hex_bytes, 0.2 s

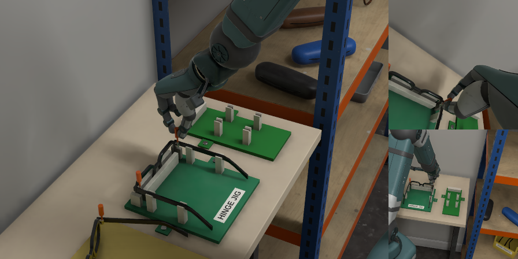R -50 697 891, 0 100 0, -75 0 66, 0, tips 16 37 124, 16 58 125, 7 45 69. Camera 775, -2 62 79, 100 3 0

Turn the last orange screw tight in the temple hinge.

7FF800800800800800F6C7CB80A80582D7F6803800800800
